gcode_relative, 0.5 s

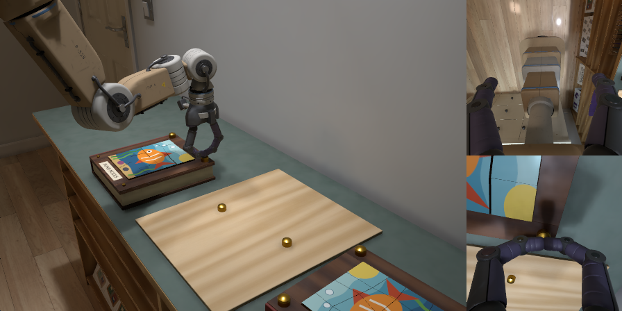R 107 -653 61, 0 0 -100, 16 -99 0, 0, tips 0 -6 127, 0 4 128. L 282 -30 330, 0 0 -100, 0 -100 0, 126, tips 0 75 146, 0 -74 147. Base. Camera -774 -176 551, 76 -48 -44, -55 -84 -3

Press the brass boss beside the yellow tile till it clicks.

T1 G91 G1 X0.6 Y-1.2 Z14.9
T2 G91 G1 X0.4 Y-1.4 Z-0.2
